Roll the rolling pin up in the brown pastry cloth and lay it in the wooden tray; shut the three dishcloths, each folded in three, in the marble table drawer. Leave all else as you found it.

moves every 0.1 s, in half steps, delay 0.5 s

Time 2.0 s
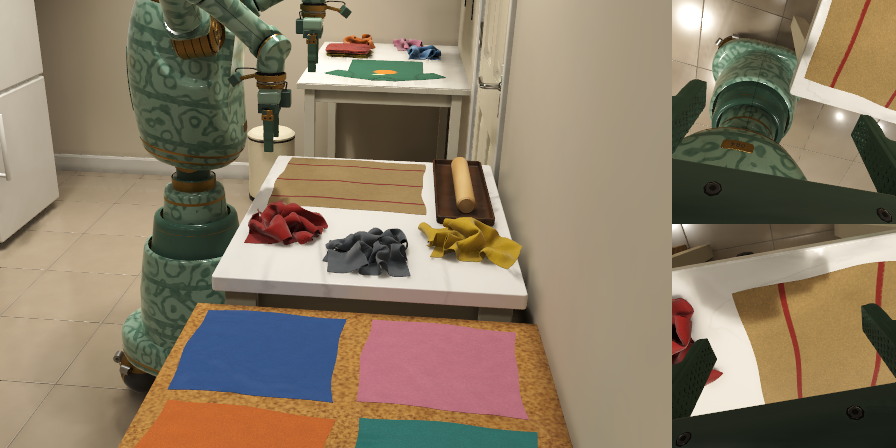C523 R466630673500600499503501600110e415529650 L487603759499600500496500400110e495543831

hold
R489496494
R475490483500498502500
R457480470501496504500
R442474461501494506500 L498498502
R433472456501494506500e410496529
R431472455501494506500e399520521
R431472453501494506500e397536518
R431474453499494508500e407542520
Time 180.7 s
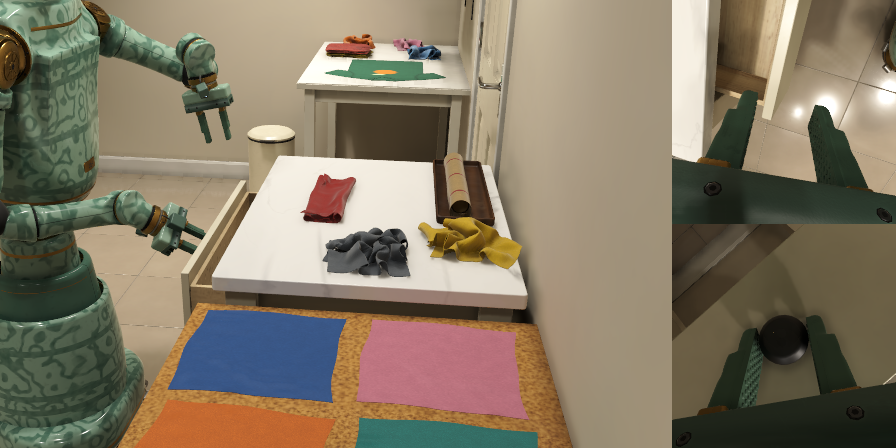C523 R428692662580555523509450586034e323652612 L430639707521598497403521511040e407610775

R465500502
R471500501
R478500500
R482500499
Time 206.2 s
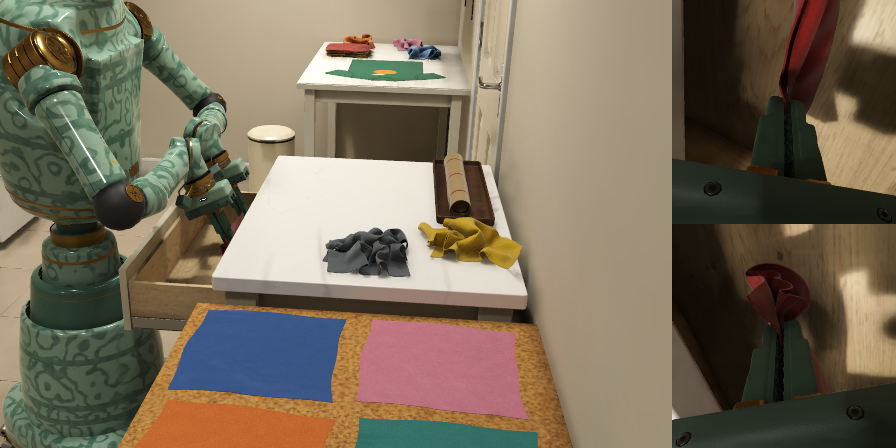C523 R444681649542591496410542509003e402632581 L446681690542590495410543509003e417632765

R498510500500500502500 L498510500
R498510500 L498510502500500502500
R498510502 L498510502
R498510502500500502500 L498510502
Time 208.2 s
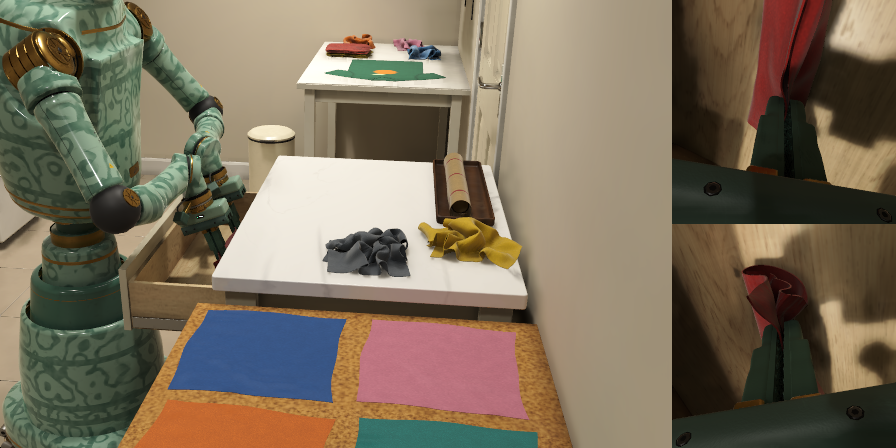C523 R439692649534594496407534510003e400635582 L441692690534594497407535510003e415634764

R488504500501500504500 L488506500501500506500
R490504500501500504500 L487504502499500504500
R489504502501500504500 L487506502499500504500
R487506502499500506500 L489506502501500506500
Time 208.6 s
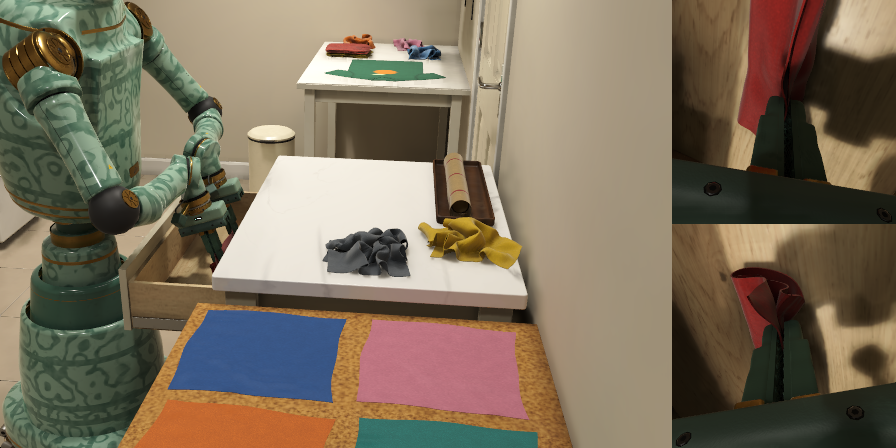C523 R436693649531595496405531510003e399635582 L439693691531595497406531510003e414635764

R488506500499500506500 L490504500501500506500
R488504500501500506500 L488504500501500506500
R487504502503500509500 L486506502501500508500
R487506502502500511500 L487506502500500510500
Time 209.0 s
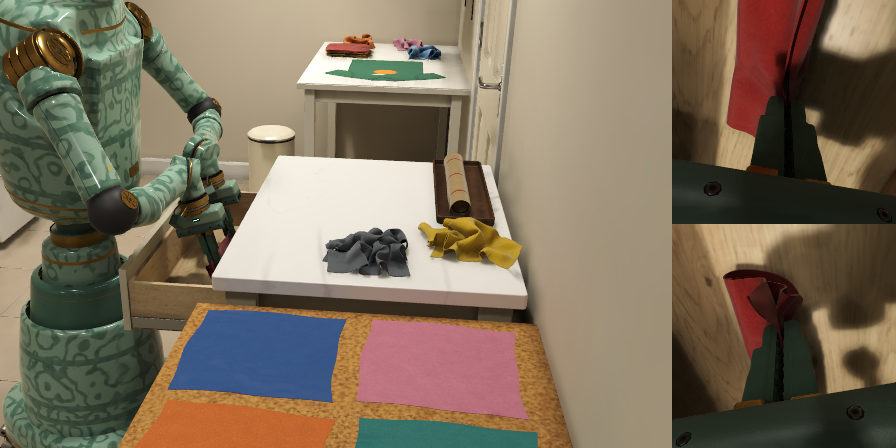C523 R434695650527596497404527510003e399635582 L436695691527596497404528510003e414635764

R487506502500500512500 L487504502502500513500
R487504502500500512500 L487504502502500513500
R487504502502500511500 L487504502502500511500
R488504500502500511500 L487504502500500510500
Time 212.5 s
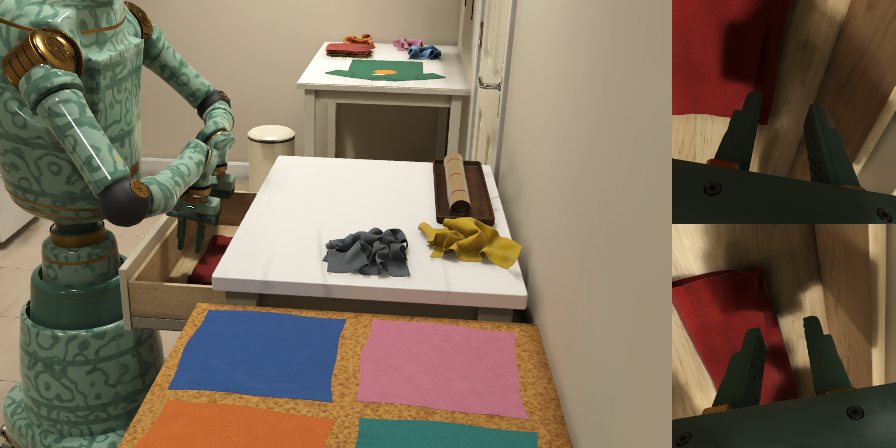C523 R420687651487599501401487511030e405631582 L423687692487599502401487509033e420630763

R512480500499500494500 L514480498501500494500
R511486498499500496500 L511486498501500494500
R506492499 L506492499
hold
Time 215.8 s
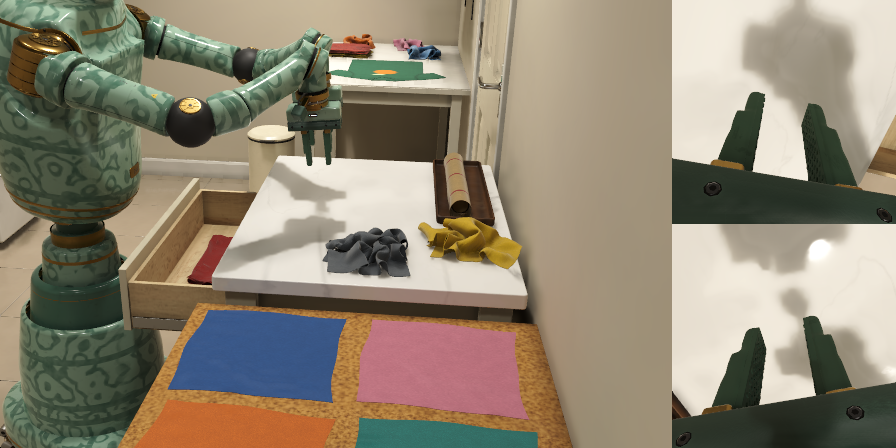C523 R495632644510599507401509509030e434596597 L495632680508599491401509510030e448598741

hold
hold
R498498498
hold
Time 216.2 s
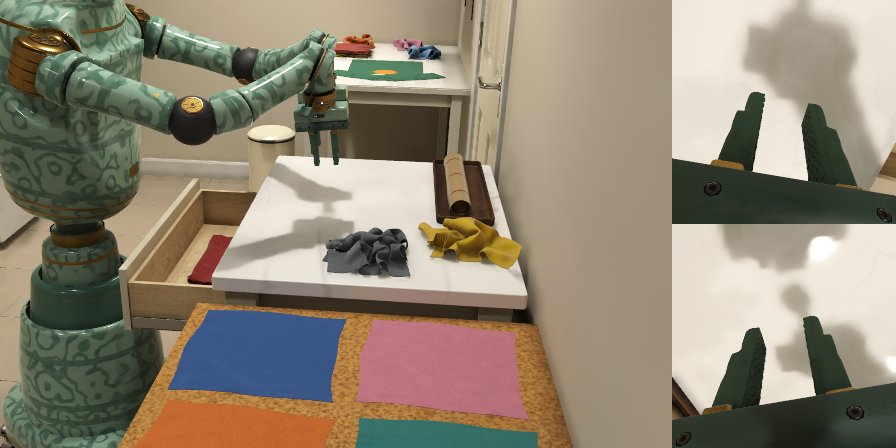C523 R498632644511599508401510509030e435597600 L497632680509599490401510510030e448598739

hold
L500498500
hold
B500497500
B501489500
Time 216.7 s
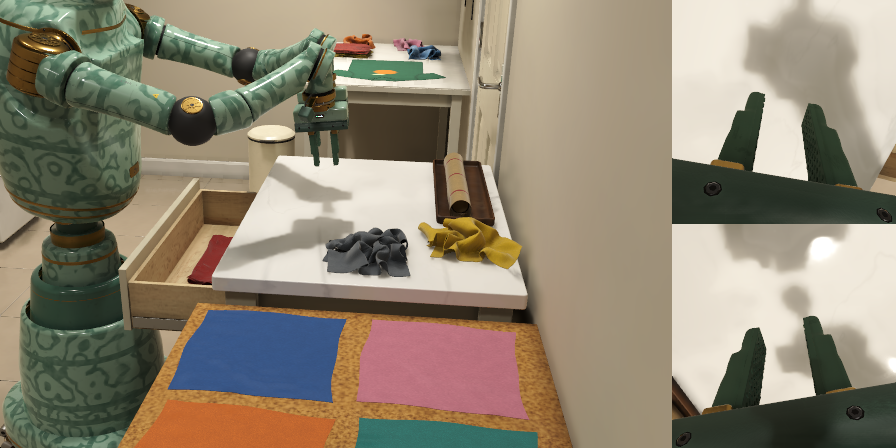C523 R498632644511599508401510510030e435597599 L497632680510599490401511510030e448598739

B502478500
B502467499
B503458499
B504450499
R500500498 B504445499
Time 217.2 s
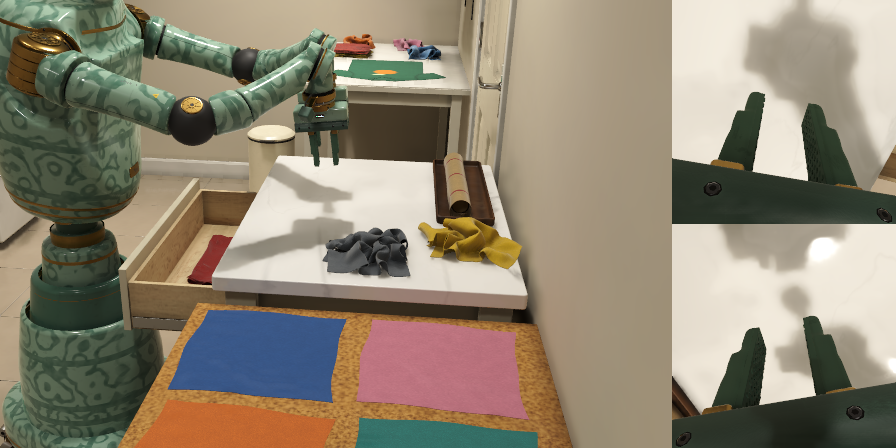C523 R498632643511599508401510510030e435597599 L497632679510599490401511510030e448598738

B504440499
B505438499
B505440499
B504444499
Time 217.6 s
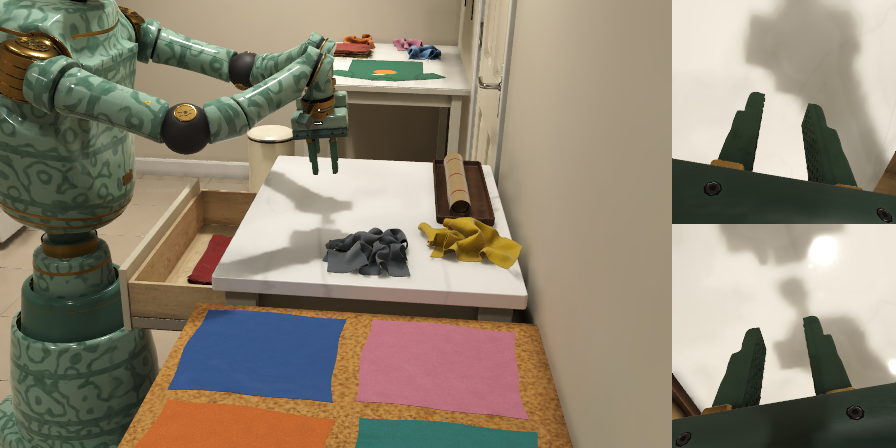C523 R497632626511599508401511510030e434597585 L497632662510599490401511510030e448598724

B504449499
B503456499
B503465499
B502475500
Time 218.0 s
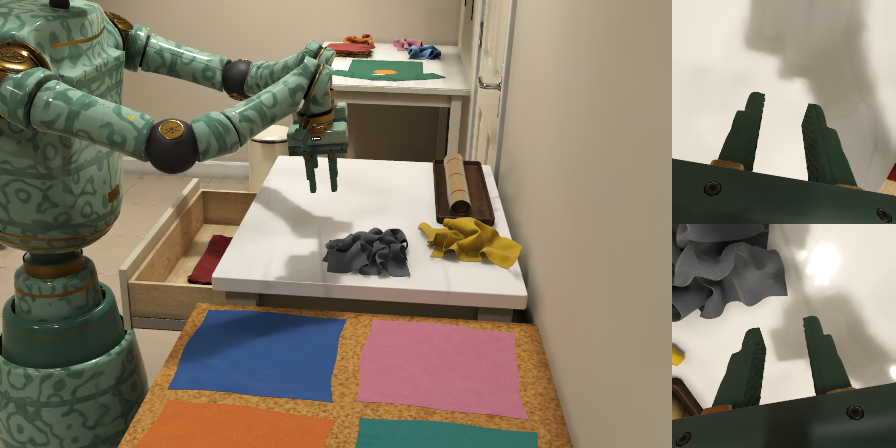C523 R497632599511599508401510510030e433597559 L496632635510599490401511511030e447598698

B501487500
hold
hold
hold
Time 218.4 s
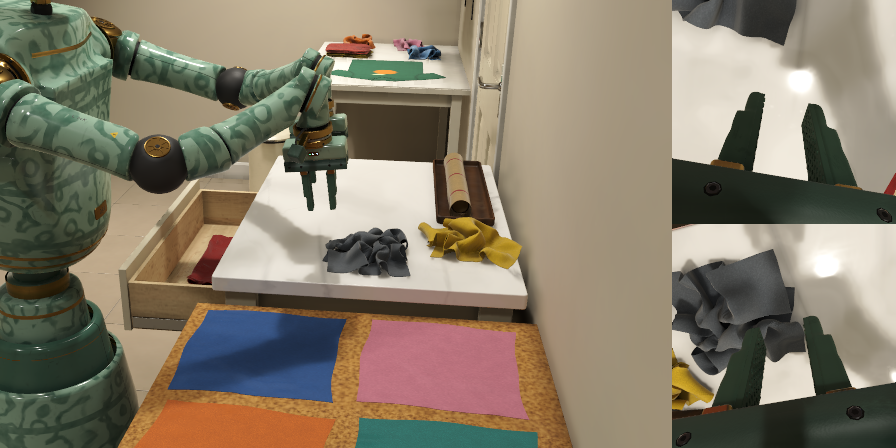C523 R496633577511599508401510510030e432597536 L495632613509599490401511511030e447598675

hold
hold
hold
hold
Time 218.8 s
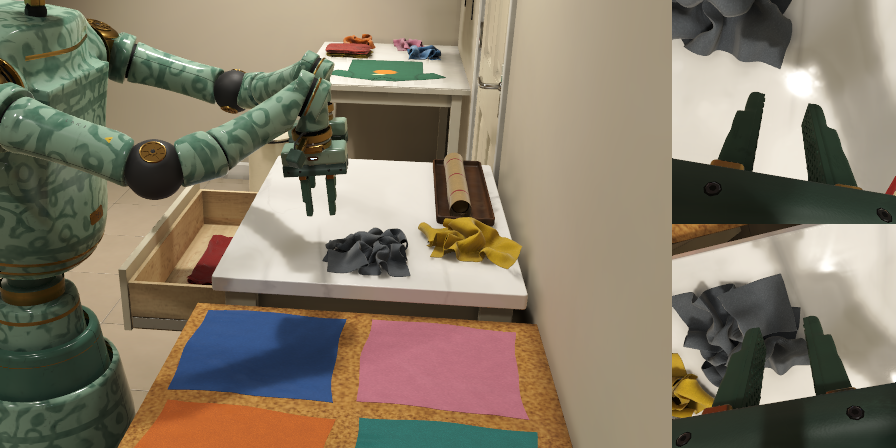C523 R496632572511599508401510510030e432597529 L495632608510599490401511511030e446598668

R506508501502500502500 L505510495500500502500
R514520502 L512522490497500504500
R520532503504500503500 L519532487497500506500
R521540506505500505500 L521540485497500506500
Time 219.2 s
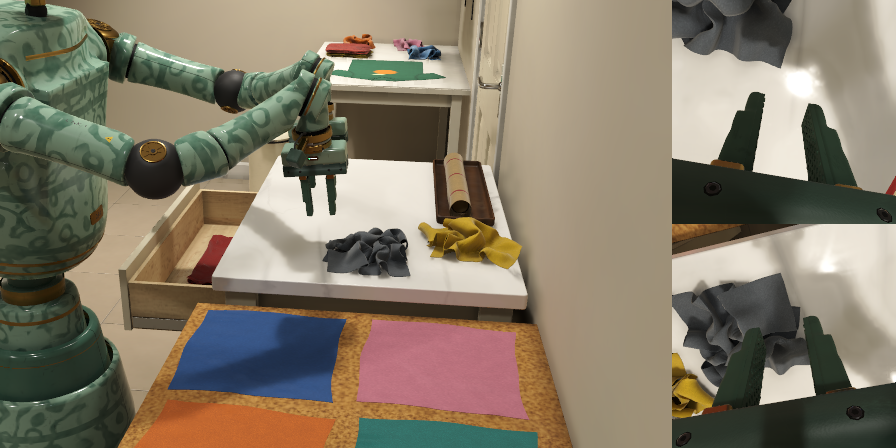C523 R496633572511599508401510510030e432597529 L495632608509599490401511511030e446598668

R520544503505500505500 L517546487495500505500
R518544503505500505500 L514548488495500505500
R515546505503500505500 L514546492497500506500
R512546502502500502500 L511548494499500504500
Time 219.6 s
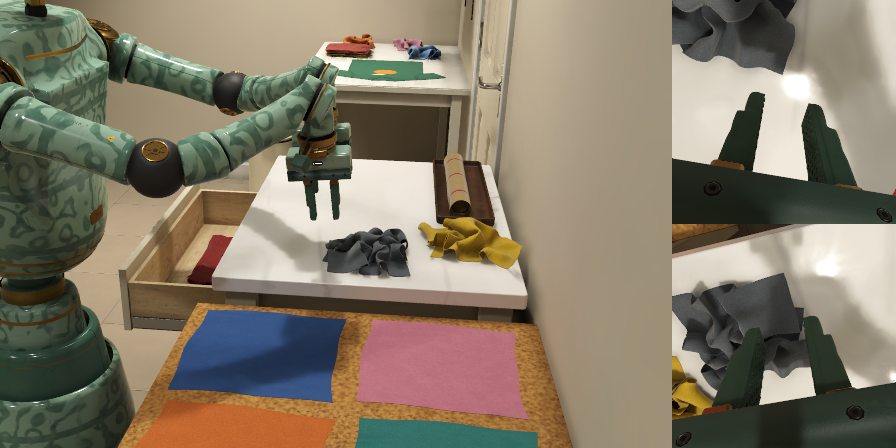C523 R498636573510599509401509511030e432597531 L497636607507599489401509511030e446599666

R508544501500500502500 L507544495500500502500
R506540501500500502500 L503540496500500502500
R504530503 L502532500
R502522500500500500500 L502522500
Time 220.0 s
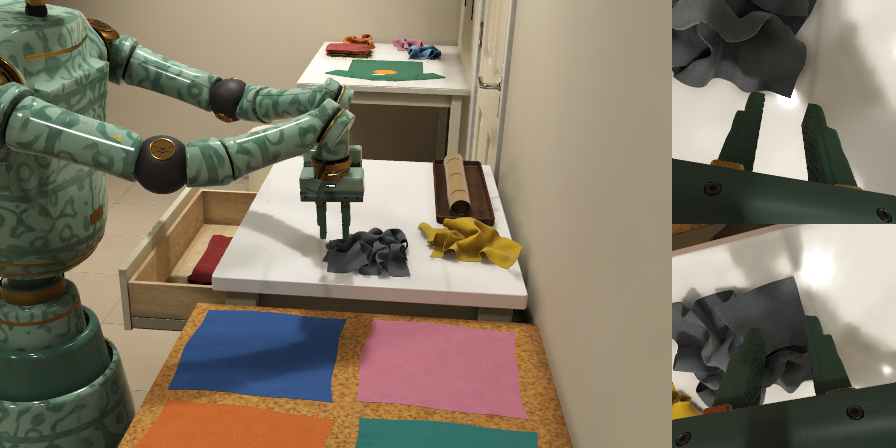C523 R502646573505599513401503511030e433598537 L501646604502599486401504511030e445601659

R500510500 L500510500
hold
hold
hold
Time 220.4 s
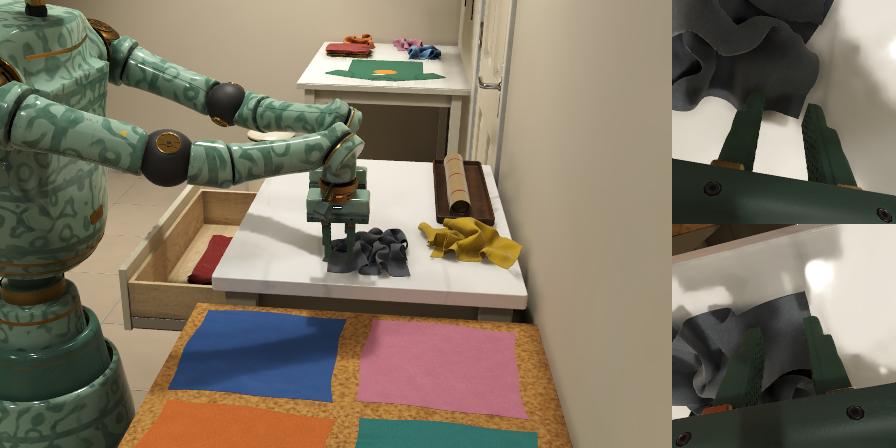C523 R504656574503599513401501511030e433597545 L503656603499599486401501511030e444602653

R500510498 L500508500500498502500
R499518496502500500500 L500514500
R498512498 L500508500
L498502500
hold
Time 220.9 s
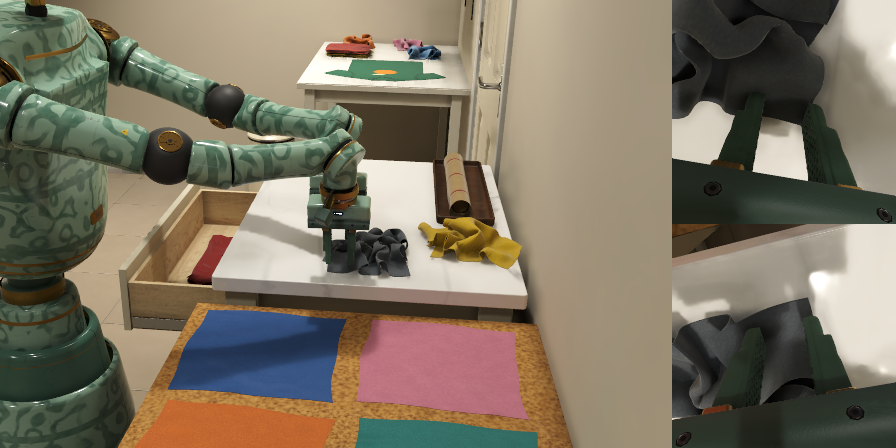C523 R504658574503599513401501510030e433597547 L503658603500599486401501511030e444603653

hold
hold
hold
L500500500
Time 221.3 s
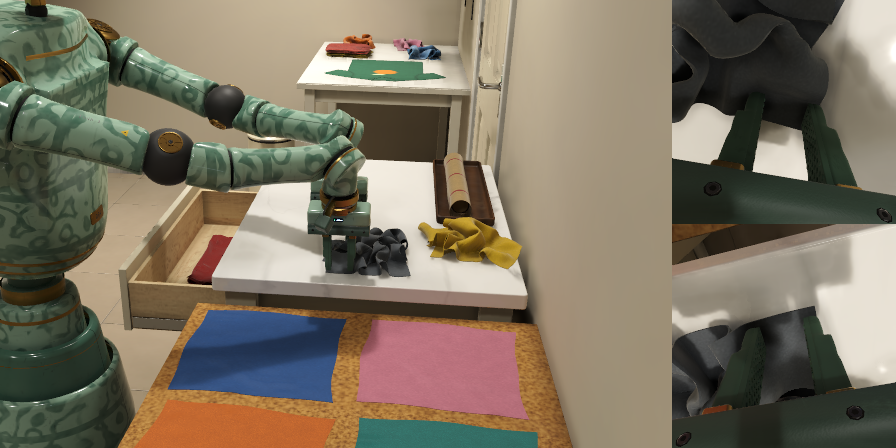C523 R504661573502599514401501511030e433598547 L503660603499599486401500510030e444603651

R500502500 L500502500
R500504500 L498504500
R498504502 L498506500
R498506500 L498508500
hold
R500506500 L498506500
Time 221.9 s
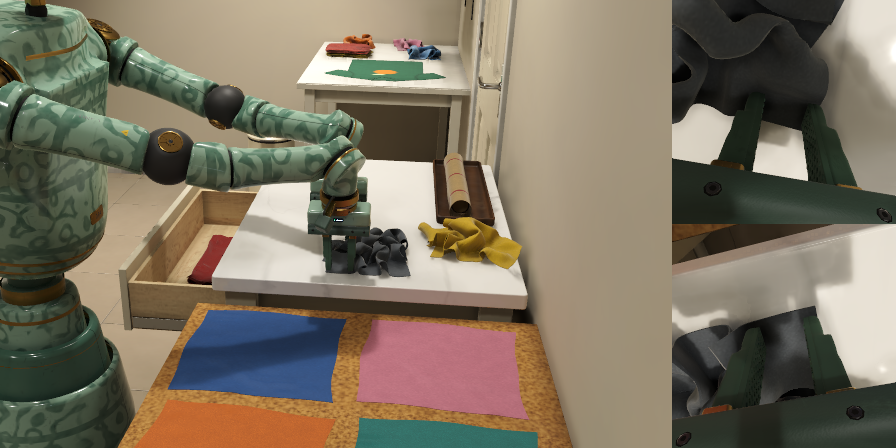C523 R504660573502599514401501510030e433598547 L503660603499599486401500510030e444603651

hold
hold
R500506500500500500496 L500506500500500500496
hold
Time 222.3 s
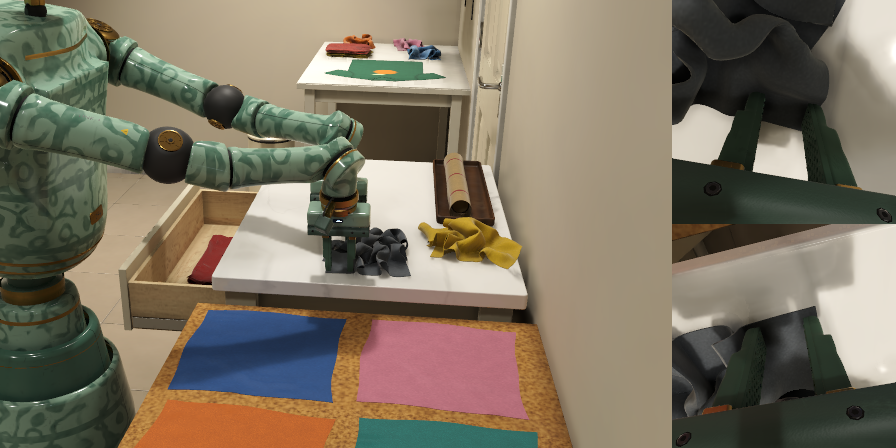C523 R504661573503599514401501510030e433597548 L503661603499599486401501510030e443603651

R498506500500500500495 L502506500500500500493
hold
R498506500500500500496 L502506500500500500496
L502506500
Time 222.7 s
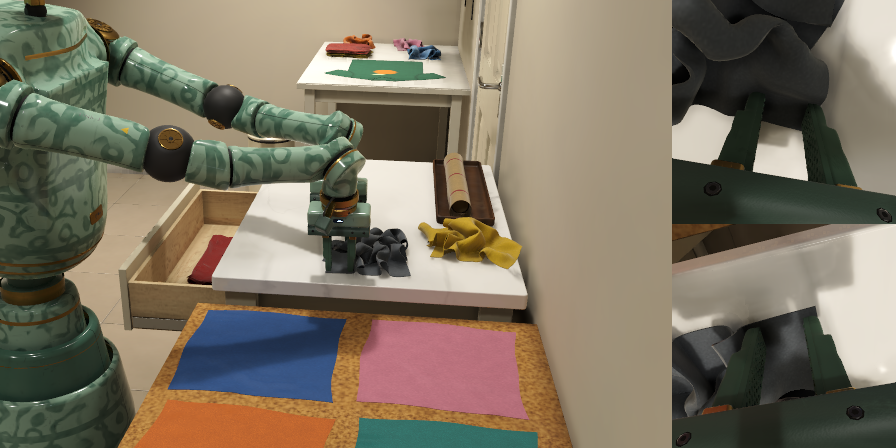C523 R504661574502599514401501510030e433597549 L503661603499599486401501510030e443603651

R498506500500500500496 L504506501500500500495
R496506499
R496506499500500500497 L502506500500498500497
L502506500
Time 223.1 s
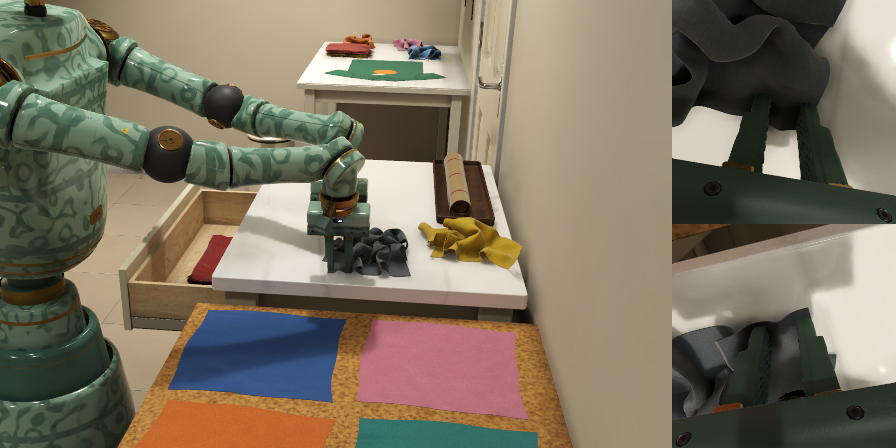C523 R504661574502599514401501510021e433597549 L503661603499599486401501510021e444602650

R498506500500500502497 L502506500500500500497
L502506500
R496506499500500500495 L502506500500500500495
L502506500
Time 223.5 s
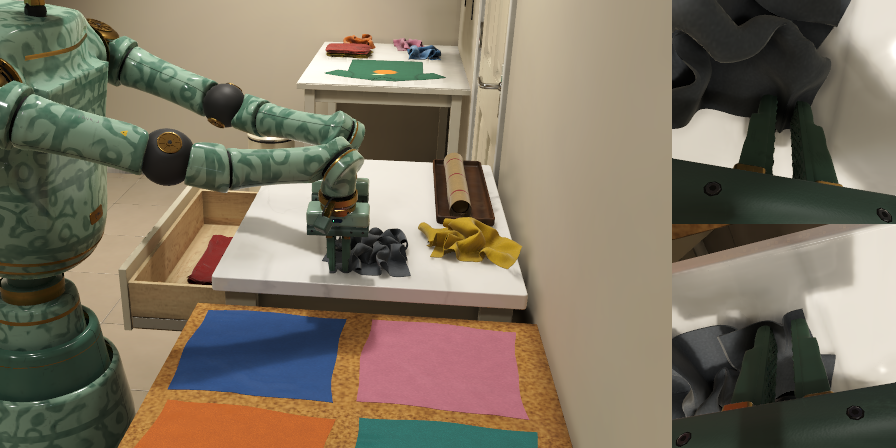C523 R504661574503599514401501510013e433598547 L504661603499599486401501511013e444602649

L502506500
hold
hold
hold
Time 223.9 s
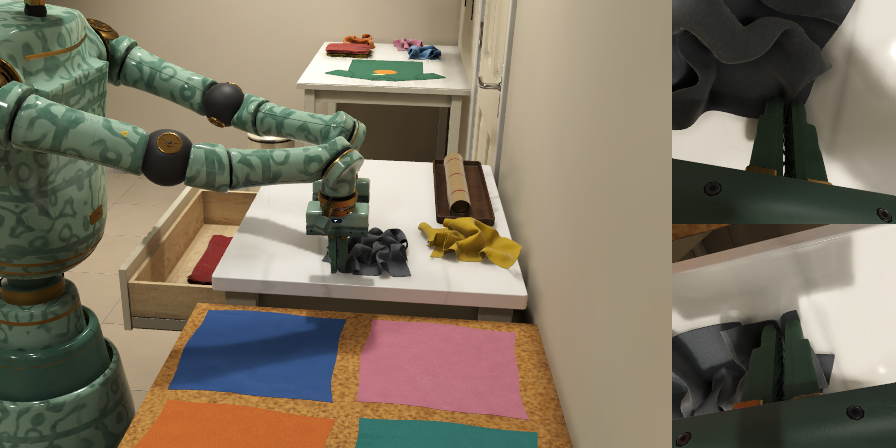C523 R504661574502599514401501510004e433598547 L504661603499599486401501510004e444601648

R496488499 L498488502500500498500
R492464497500502498500 L495466503501500496500
R490438496499502494500 L491440506501500494500
R485424493495500491500 L486424510502500490500
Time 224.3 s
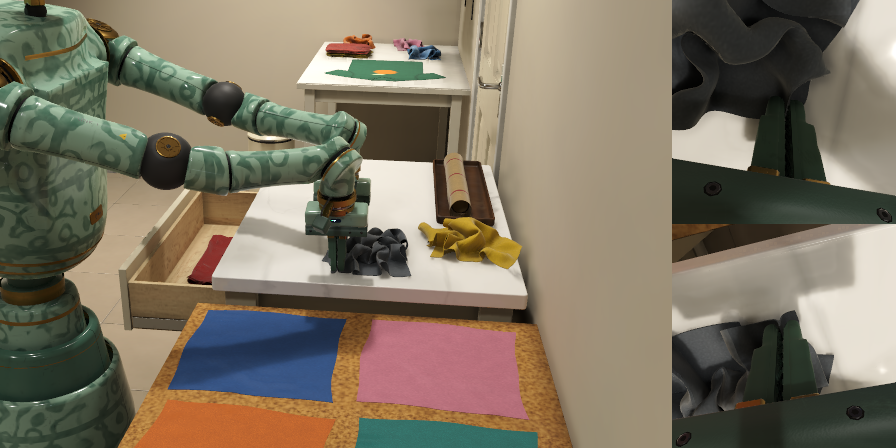C523 R503661574503599514401501510003e433599546 L505661603499599486401501510002e444600648

R481418493494500489500 L483418515502500488500
R481420493494500489500 L485420518504500489500
R485420491494500489500 L489418518504500487500
R489420492494500489500 L491418519504500487500
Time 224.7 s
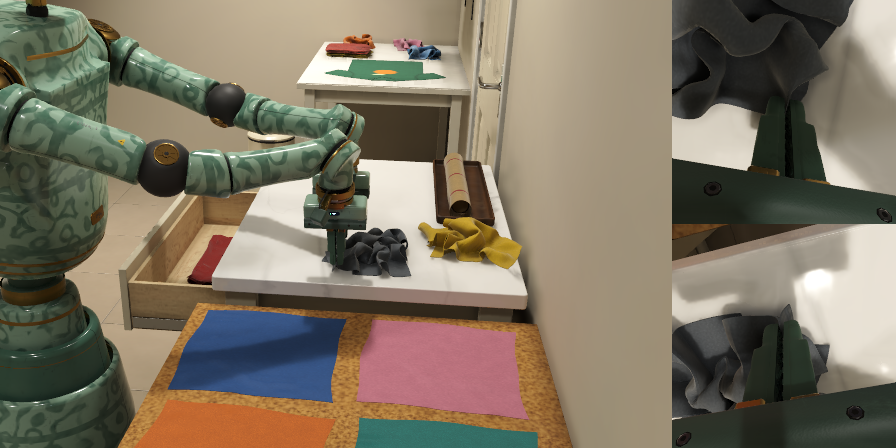C523 R503656573504599514401503511003e432601542 L505656603501599486401503510002e444602651

R494418491494500487500 L497416520502498486500
R498416487494502487500 L503416519502498486500
R500416486494502487500 L505414517503500484500
R502418486494500487500 L505416517503500484500
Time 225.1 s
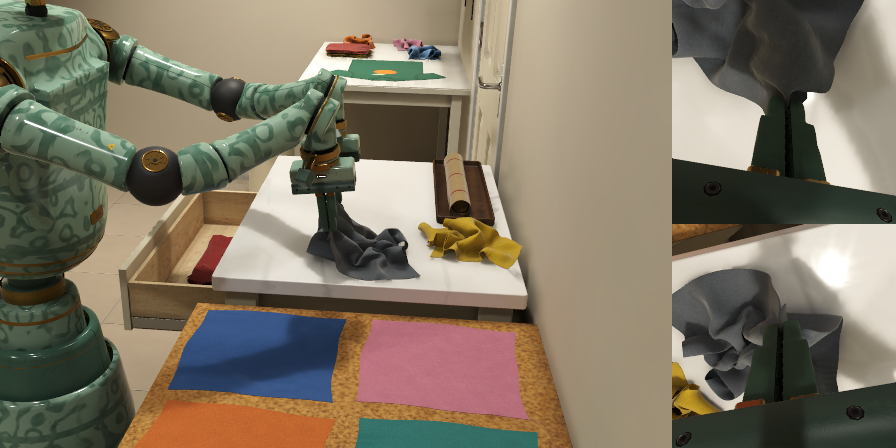C523 R499638572513599509401512511003e431601532 L501638606511599488401512510002e445601662

R502418486493500484500 L505416517503498484500
R502418488493502484500 L505418515503498484500
R506416489495502485500 L509416516503498484500
R510418488495502485500 L512418514503498484500
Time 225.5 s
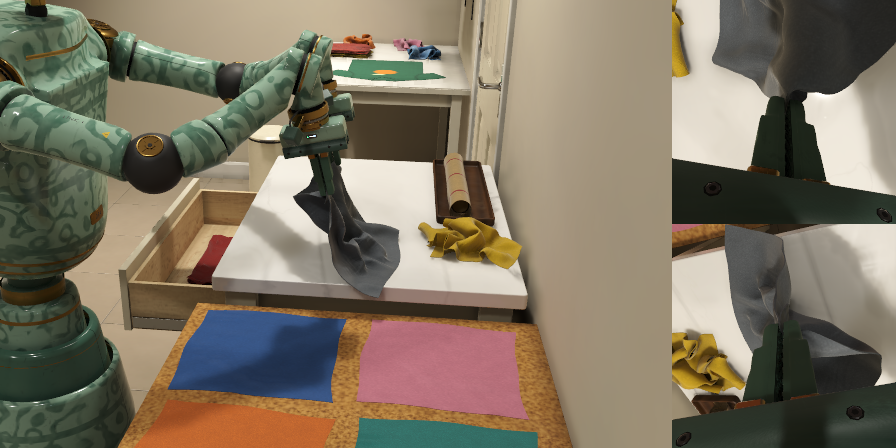C523 R498620569523597505403523511003e432594526 L501620610522597491403523510002e447594668

R514424490495502485500 L516424511503498484500
R517432493496502487500 L519432509502500486500
R515448495496500489500 L515446507502500488500
R511464496497500491500 L511464504501500492500
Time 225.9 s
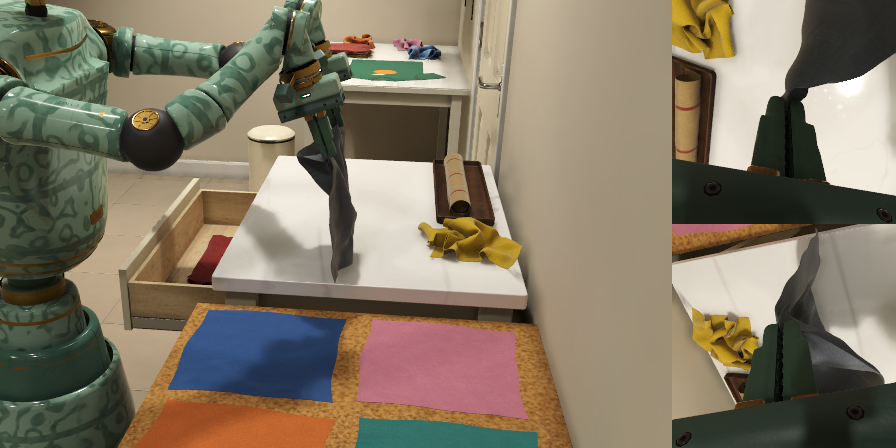C523 R499601566534594500407534510003e433584523 L503601614534594493407535509002e449584672

R505480497 L506482503
hold
hold
L498498500
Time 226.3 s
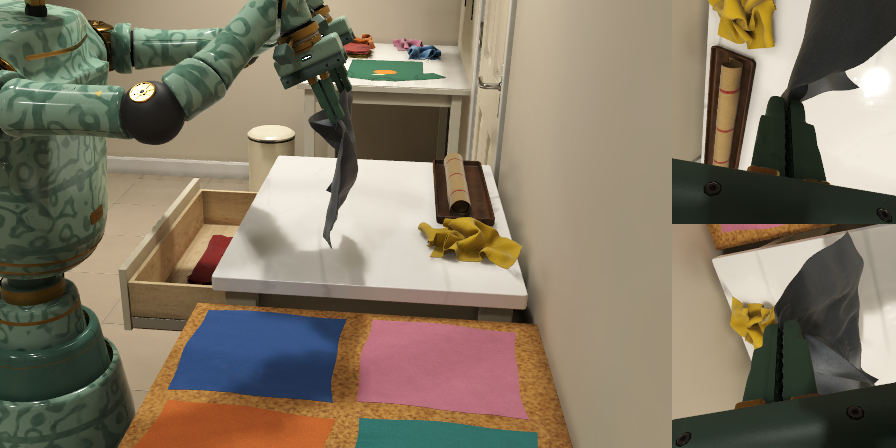C523 R503585564543590496411544510003e434574524 L507585617544590495411544509002e450574672

hold
hold
hold
B500504500
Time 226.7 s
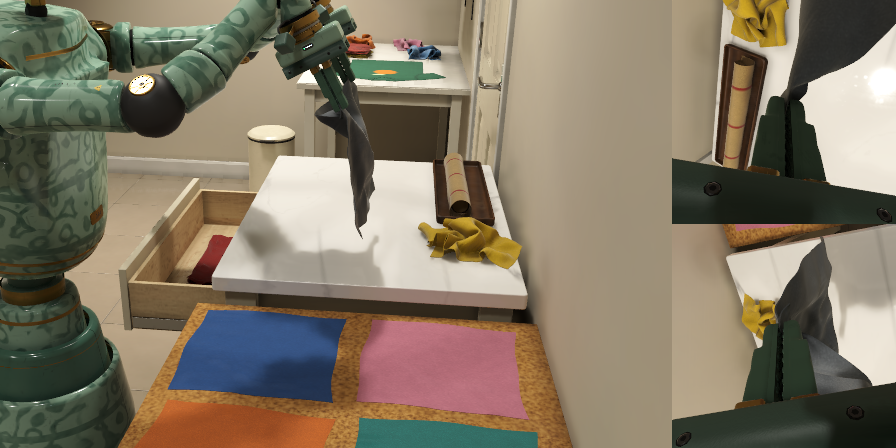C523 R504582564546589495412546510003e434571525 L508582617546589495412546510002e450571672

B499513500
L499500504498500498500 B498523499
B498532500
L499498506 B498540500
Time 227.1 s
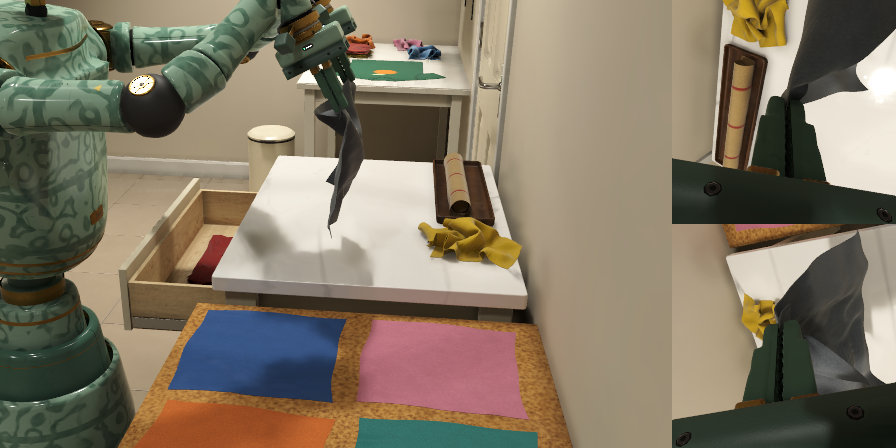C523 R504582564546589495412546510003e434571525 L508582617546589495412546510002e450571671

B497546499
B497551499
B497555500
B496556500
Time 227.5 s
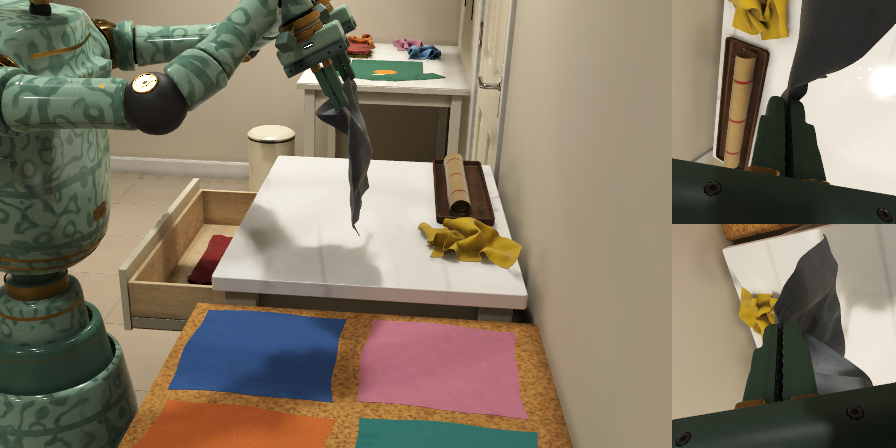C523 R504582570546589496412546510003e434571530 L508582623547588495412547510002e450572677

B496557499
B497555499
B497551499
B497545500
